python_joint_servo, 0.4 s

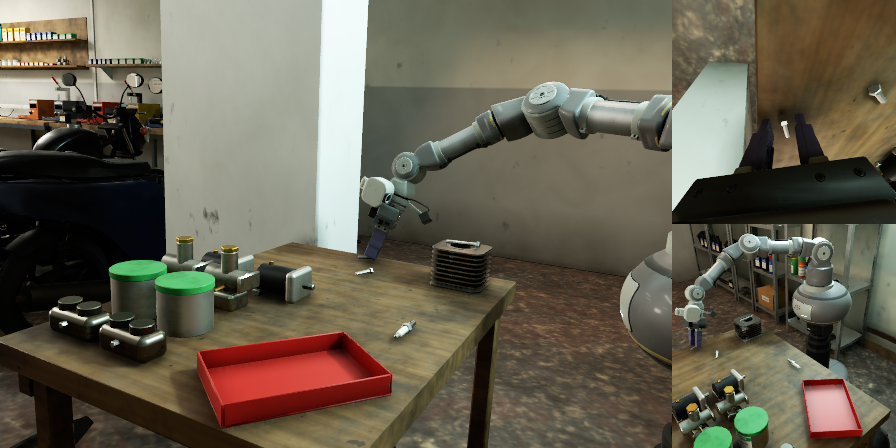R joints 30 79 42 56 -33 42 -18, 722 -89 19, 28 24 -93, -31 94 15, 31. Torso joints 119. Camera 155 1111 356, 48 -85 -20, -87 -50 4
arm.servo_j([0.527, 1.385, 0.725, 0.969, -0.568, 0.740, -0.318])
arm.gripper.move(0.031)
torso.move(0.119)

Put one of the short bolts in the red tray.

arm.servo_j([0.529, 1.387, 0.727, 0.969, -0.567, 0.739, -0.323])
arm.gripper.move(0.000)
